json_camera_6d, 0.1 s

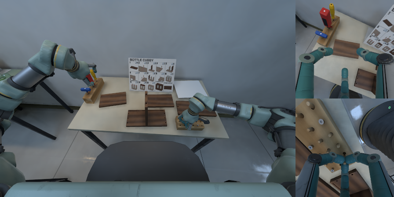R 254 172 669, 0 65 76, -88 36 -31, 2, tips 0 -9 131, 8 4 131, -8 5 131. L -336 -128 571, -10 7 99, 65 -75 12, 64, tips 0 40 146, 35 -20 146, -35 -20 147. Base. Head 0 49. Camera 687, 0 -66 -75
{"right": {"position": [0.254, 0.172, 0.669], "rotation": [0.476, 0.666, -0.575, -0.880, 0.359, -0.313], "gripper": 0.002, "thumb": [0.000, -0.009, 0.131], "index": [0.008, 0.004, 0.131], "middle": [-0.008, 0.005, 0.131]}, "left": {"position": [-0.336, -0.128, 0.571], "rotation": [-0.757, -0.652, -0.027, 0.646, -0.755, 0.118], "gripper": 0.064, "thumb": [0.000, 0.040, 0.146], "index": [0.035, -0.020, 0.146], "middle": [-0.035, -0.020, 0.147]}, "base": [0.000, 0.000, 0.000], "head": [0.001, 0.851]}

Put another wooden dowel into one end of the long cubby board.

{"right": {"position": [0.242, 0.145, 0.654], "rotation": [0.468, 0.668, -0.578, -0.884, 0.353, -0.308], "gripper": 0.018, "thumb": [0.000, 0.010, 0.113], "index": [-0.018, -0.011, 0.102], "middle": [0.018, -0.010, 0.102]}, "left": {"position": [-0.336, -0.128, 0.571], "rotation": [-0.758, -0.652, -0.026, 0.645, -0.755, 0.117], "gripper": 0.064, "thumb": [0.000, 0.040, 0.146], "index": [0.035, -0.020, 0.146], "middle": [-0.035, -0.020, 0.147]}, "base": [0.000, 0.000, 0.000], "head": [0.002, 0.851]}
